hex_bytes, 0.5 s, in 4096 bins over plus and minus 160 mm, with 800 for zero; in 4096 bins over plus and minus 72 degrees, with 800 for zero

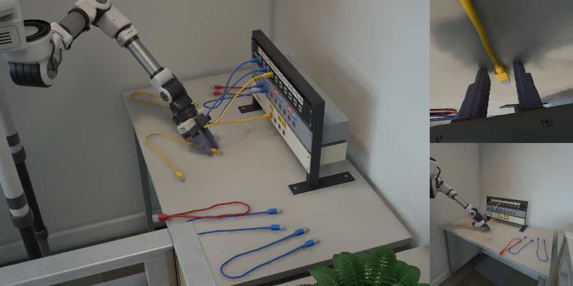R -57 1095 1503, 53 78 -34, 53 1 85, 28. Base. Camera 1111, -2 58 81, 100 4 0

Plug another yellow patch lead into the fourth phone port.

7EE7FD8247DE79A7E0BDD800800800
